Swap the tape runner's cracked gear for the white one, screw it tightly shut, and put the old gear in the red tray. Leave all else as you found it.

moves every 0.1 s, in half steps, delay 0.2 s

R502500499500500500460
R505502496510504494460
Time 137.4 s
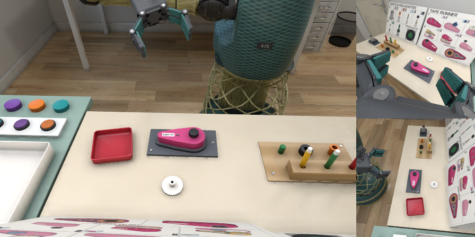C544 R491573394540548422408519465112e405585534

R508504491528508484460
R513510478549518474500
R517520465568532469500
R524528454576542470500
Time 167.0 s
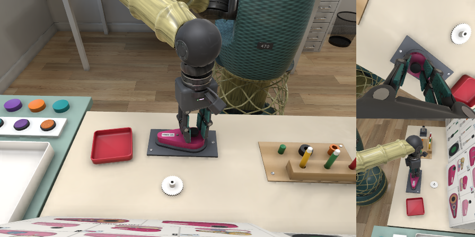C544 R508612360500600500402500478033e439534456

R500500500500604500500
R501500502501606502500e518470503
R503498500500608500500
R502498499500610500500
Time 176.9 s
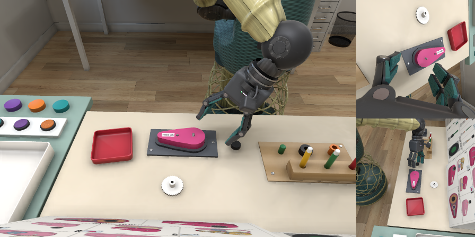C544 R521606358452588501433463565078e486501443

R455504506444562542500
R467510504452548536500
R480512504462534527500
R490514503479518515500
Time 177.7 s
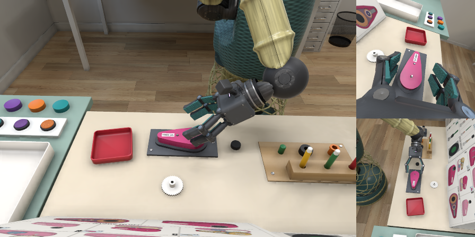C544 R507608360420560503504500600078e516494439

hold
R500516497500500500497
R500530497
R500526497
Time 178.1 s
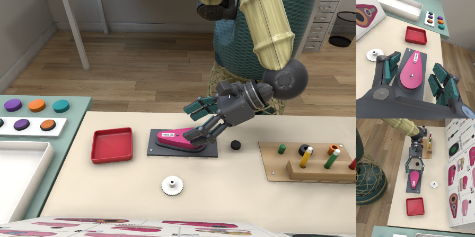C544 R507609360420560503503500600078e516494439

R500510500
R501502502499502498500
R501500502500502500460
R500500500500500500460
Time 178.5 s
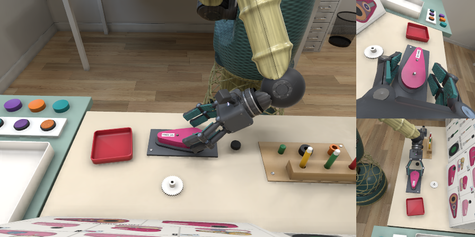C544 R507613359420560503503500600075e517496436

R500500500500500500460
R500500500500500500490
R500500500500500500490
R500500500500500500490
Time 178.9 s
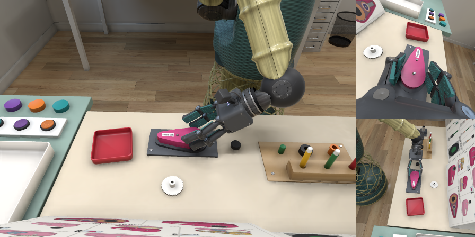C544 R507614359420560503504500600058e517496436

hold
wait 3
R502492499
R502484499
R500476500
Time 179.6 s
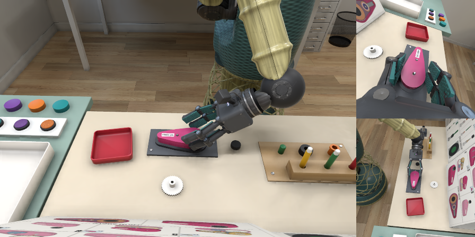C544 R507614359420560503504500600058e517496436

R497472497
R483464483
R466460466
R448470447
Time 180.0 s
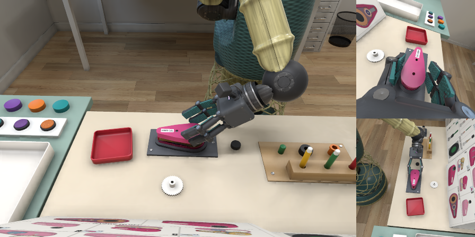C544 R507608358420560503504500600058e516494438

R433484433
R427500426
R427510426
R431524430
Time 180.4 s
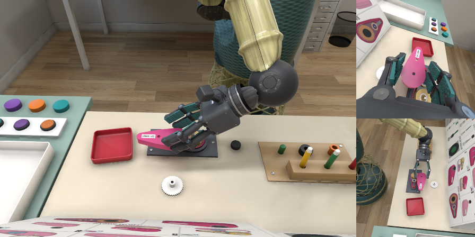C544 R495603346421561504505500600058e511496437

R436538436
R452550452
R471554472
R490542488
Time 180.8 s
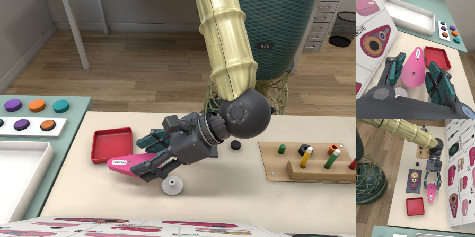C544 R480609332421561504505499600058e505507428

R499528496
R503516500
R501510502
hold
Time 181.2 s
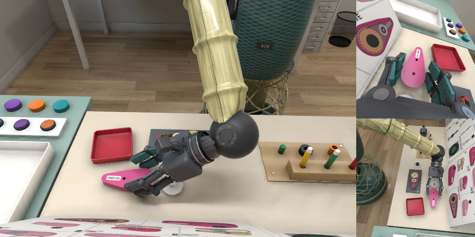C544 R477617329420560503504500600058e504513423

hold
R500500500500500500518
hold
hold
hold
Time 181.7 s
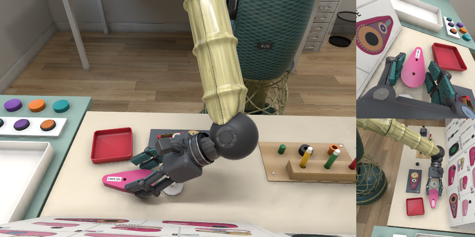C544 R477618329420560503504500600058e504513423

hold
hold
R500490500
R500474500
R509458508500500500486
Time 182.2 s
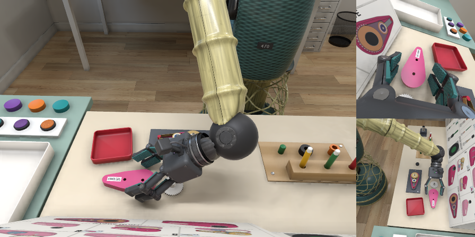C544 R477618329420560503504500600076e504514423

R522444520
R539444537
R555456556
R567472567
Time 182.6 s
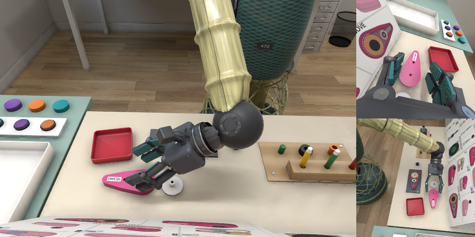C544 R479610331420560503504500600062e505508427

R571484571
R573494571
R572504573
R564518564
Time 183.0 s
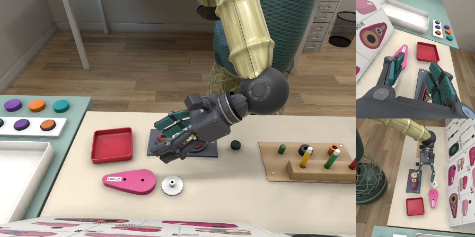C544 R493603344420560503504500600062e510498436

R547528547
R527532529
R513526512
R504514505
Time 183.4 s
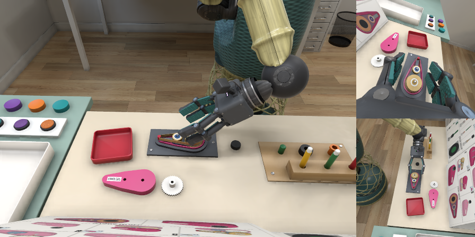C544 R506606358420560503504501600062e516493439

R500506500
R500502500
hold
hold
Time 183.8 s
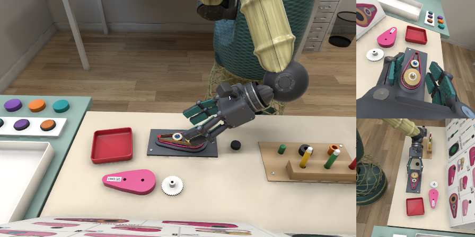C544 R508610359420560503504500600062e517494438

R500512500499498498497
R498524501499496498500
R498522501502496499500
R501510502
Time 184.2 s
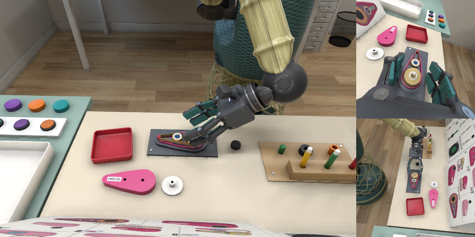C544 R508612359421561502503500600059e517495438

hold
R500500500498500501460
R500500500498500501460
R500500500500500500460
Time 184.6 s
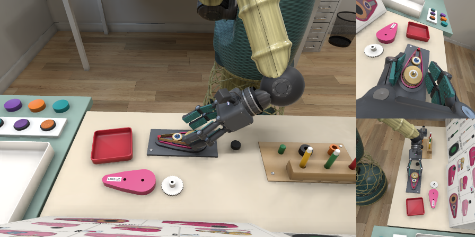C544 R508614359421561502502500600056e516496436

R500500500500500500490
R500500500500500500490
R501500502500500500490
hold
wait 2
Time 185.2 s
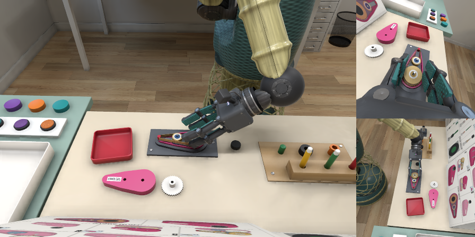C544 R508614359420561501502500600044e517496436

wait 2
R500492500
R500482500
R502462499
R507450502
R533454517
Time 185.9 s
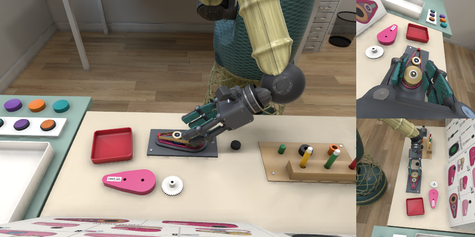C544 R507611359420561501502500600044e516495437

R562466534
R583486545
R591504549
R590524547
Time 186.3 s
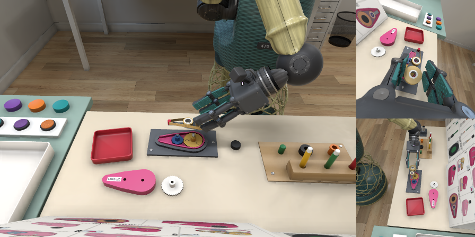C544 R517603364420561501501501600044e519490443

R583538542e545510485
R561552532e535518473
R537558522
R516546510
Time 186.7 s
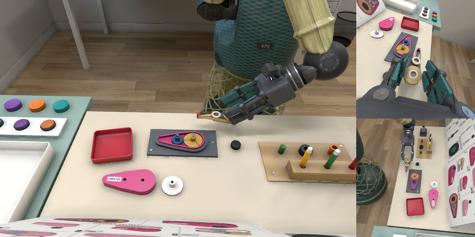C544 R535608374420560501501501600044e531489443

R505530503
R501516502
R500508500
R500502500
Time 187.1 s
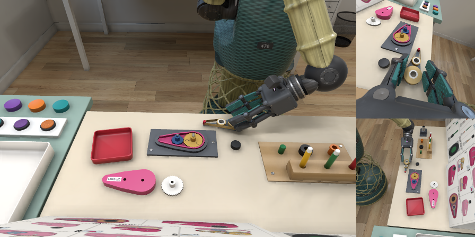C544 R538617376420560501502500600044e535493438

hold
hold
R500500500500500500516
hold
hold
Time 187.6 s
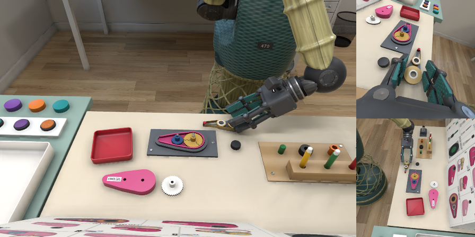C544 R538618376420561501502500600044e535493437

hold
R500494500
R500482500
R492464496500500500482
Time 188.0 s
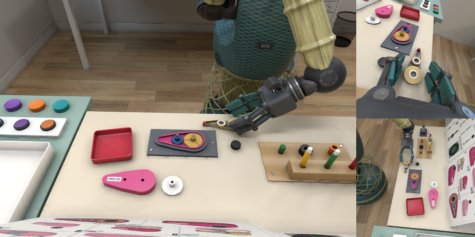C544 R538618376420561501502500600060e535493437

R476446487
R451444473
R427456460501502502500
R411474450500502503500
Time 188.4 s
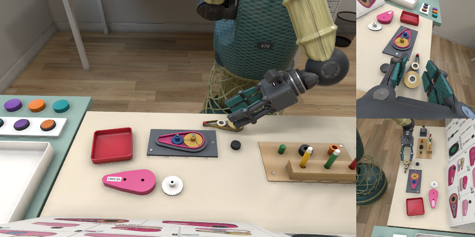C544 R536611374420561501502500600041e532490441

R404492448
R414506454
R432522463500500503500
R458528475
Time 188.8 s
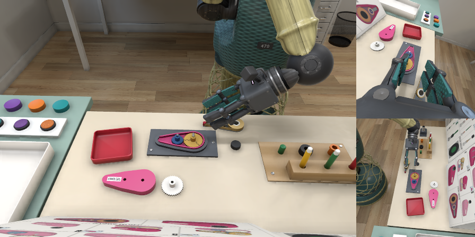C544 R518604365420560503503500600042e522490442

R484524490
R497514500
hold
hold
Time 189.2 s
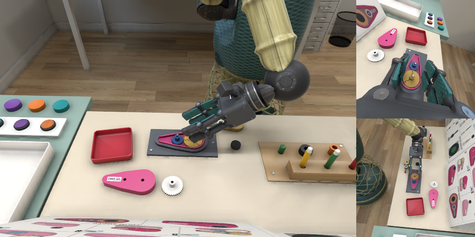C544 R508609359420559503504500600042e518494438

hold
hold
R503514500500500500481
R501526502
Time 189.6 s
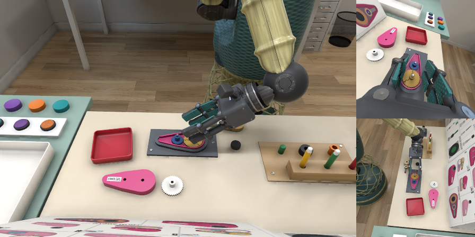C544 R508610359419559503503500600042e518494438

R500524500
R500510500
hold
hold
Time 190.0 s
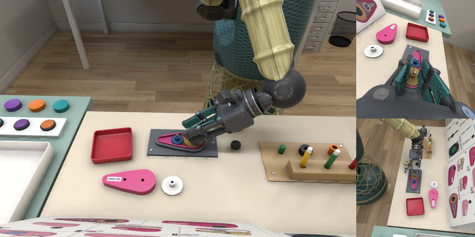C544 R508614359419559503503500600023e519496436

R500500500500500500477
hold
hold
hold
